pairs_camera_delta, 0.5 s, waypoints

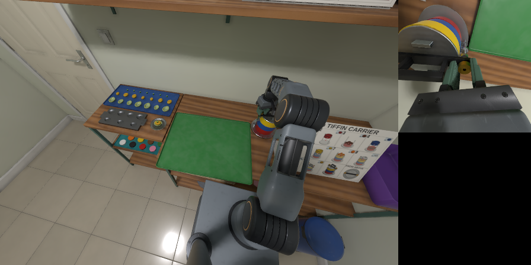R 373 -125 789, 0 56 83, -98 16 -11, 25. Base. Head 14 55. Camera 744, 0 -57 -82

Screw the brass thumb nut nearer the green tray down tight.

position x=+1 y=+1 z=+0 rotation rx=+0.0 ry=+9.1 rz=+13.2 grip=+15 | base forward=+0 left=+0 turn_left=-0.1
